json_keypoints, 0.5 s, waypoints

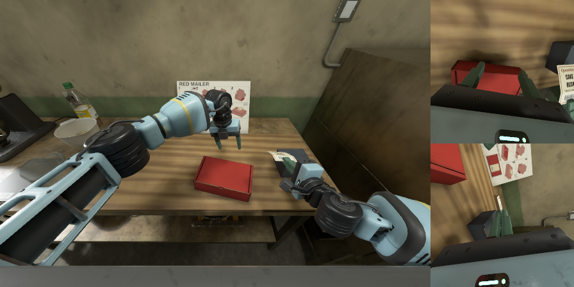R 457 -250 1045, 96 9 -26, 26 -2 97, 0. L 570 -59 1013, 0 -25 -97, -24 -94 24, 74. Base. Head 0 42. Camera 125 1 1428, 74 0 -67, 0 -100 0
{"right": {"points": [341.8, -260.7, 1076.2, 454.7, -249.4, 1035.8, 459.9, -249.9, 1055.2]}, "left": {"points": [569.3, -29.9, 1129.0, 558.5, -103.4, 1023.8, 581.1, -15.3, 1001.6]}, "base": [0.0, 0.0, 0.000], "head": [0.000, 0.734]}

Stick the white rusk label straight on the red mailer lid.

{"right": {"points": [326.3, -116.1, 1070.7, 439.5, -117.8, 1029.6, 444.9, -118.9, 1050.1]}, "left": {"points": [569.2, -30.6, 1129.2, 559.9, -98.1, 1022.5, 579.3, -22.3, 1003.3]}, "base": [0.1, -0.1, 0.000]}
